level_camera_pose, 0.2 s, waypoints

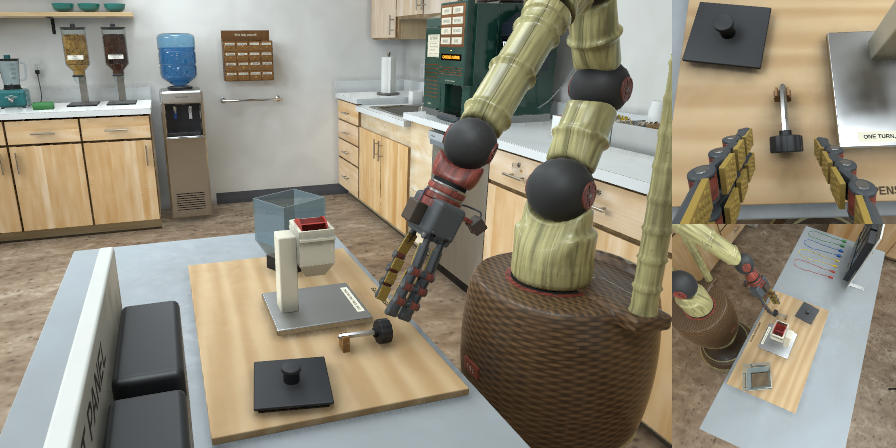R 90 403 853, -43 89 -14, -30 1 96, 60. Camera 496, 0 31 95, 100 1 0
R522601463457589486470501596060

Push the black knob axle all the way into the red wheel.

R523604464457589486470501595057
